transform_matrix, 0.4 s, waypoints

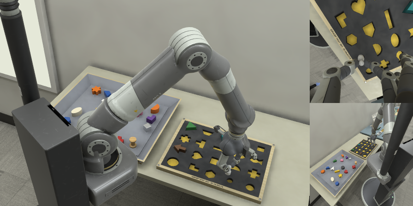R 535 -198 902, 3 0 -100, 100 -8 3, 12, tips 0 -18 176, 30 111 168, 0 17 178, -30 111 167. Base. Camera -369 -734 2042, 52 57 -64, 75 -66 2
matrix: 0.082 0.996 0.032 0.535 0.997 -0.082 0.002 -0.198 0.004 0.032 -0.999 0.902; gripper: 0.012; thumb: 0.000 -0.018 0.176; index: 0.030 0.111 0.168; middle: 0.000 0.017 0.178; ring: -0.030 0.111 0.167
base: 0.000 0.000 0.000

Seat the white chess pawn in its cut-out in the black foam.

matrix: 0.083 0.996 0.036 0.538 0.997 -0.083 -0.004 -0.212 -0.001 0.036 -0.999 0.879; gripper: 0.000; thumb: 0.000 -0.015 0.175; middle: 0.000 0.010 0.176; ring: -0.030 0.111 0.168
